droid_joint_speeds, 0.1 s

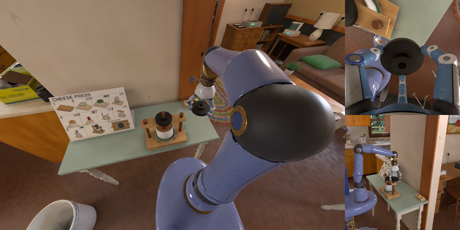R joints 15 -2 4 109 0 72 81, 398 -71 283, 1 -1 -100, -5 -100 1, 86, tips 0 -52 146, 44 25 147, -44 25 147. Torso joints 457. Base. Camera 16 139 717, 63 -10 -77, -16 -99 0

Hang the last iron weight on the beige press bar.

[-0.30, -0.07, 0.32, -0.25, -0.04, 0.28, 0.27, 0.50, 0.000, 0.000, 0.000, 0.000, 0.000, 0.000, 0.000, 0.000, 0.000, 0.000, 0.000, 0.000, 0.00]
